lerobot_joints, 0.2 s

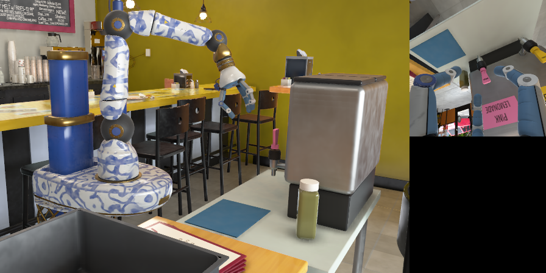R joints -36 -5 2 108 -20 57 14, 433 204 1030, 45 -1 -89, 75 54 37, 69, tips 0 -43 147, 37 21 147, -37 21 146. Torso joints 394. Base. Camera 962 -1025 1215, -47 86 -21, 87 49 2
{"j1.pos": -36.2, "j2.pos": -4.5, "j3.pos": 2.2, "j4.pos": 107.9, "j5.pos": -20.1, "j6.pos": 57.1, "j7.pos": 13.8, "grip.pos": 49, "thumb_x.pos": 0.0, "thumb_y.pos": -42.5, "thumb_z.pos": 146.6, "index_x.pos": 37.0, "index_y.pos": 21.1, "index_z.pos": 146.6, "middle_x.pos": -36.8, "middle_y.pos": 21.4, "middle_z.pos": 146.2, "t1.pos": 394.4, "forward.pos": 0.0, "left.pos": 0.0, "turn_left.pos": 0.0}

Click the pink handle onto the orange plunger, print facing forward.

{"j1.pos": -36.9, "j2.pos": -7.1, "j3.pos": 3.7, "j4.pos": 111.6, "j5.pos": -22.9, "j6.pos": 55.2, "j7.pos": 17.5, "grip.pos": 49, "thumb_x.pos": 0.0, "thumb_y.pos": -42.7, "thumb_z.pos": 146.6, "index_x.pos": 36.8, "index_y.pos": 21.1, "index_z.pos": 146.5, "middle_x.pos": -36.2, "middle_y.pos": 20.8, "middle_z.pos": 146.1, "t1.pos": 394.4, "forward.pos": 0.0, "left.pos": 0.0, "turn_left.pos": 0.0}
